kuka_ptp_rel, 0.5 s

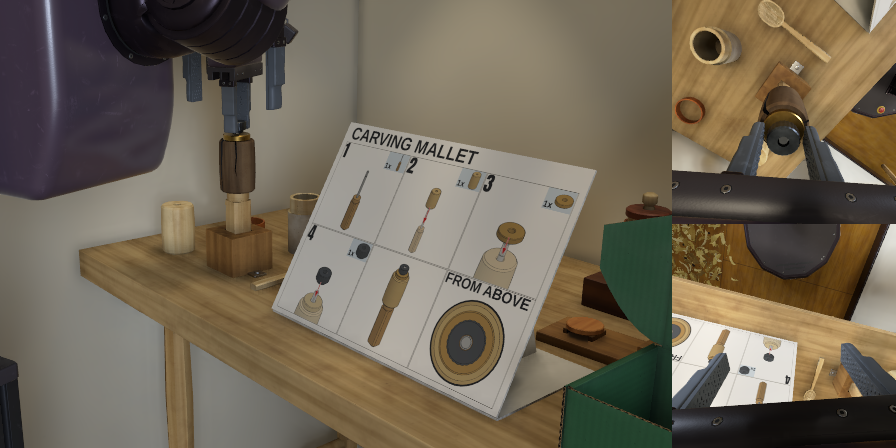R joints 160 26 -119 135 -47 47 -159, 300 -71 332, 0 0 -100, 0 100 0, 110. L joints 123 16 -129 82 -65 35 75, 558 118 245, -1 0 -100, -98 -22 1, 38. Torso joints 753. Base. Camera -545 -710 470, 83 48 -27, 51 -86 1

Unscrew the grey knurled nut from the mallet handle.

R: PTP_REL {A1 -0.05, A2 0.00, A3 0.00, A4 0.08, A5 0.04, A6 -0.12, A7 0.07}
L: PTP_REL {A1 0.30, A2 -0.90, A3 -0.92, A4 -0.48, A5 0.27, A6 0.88, A7 -59.86}
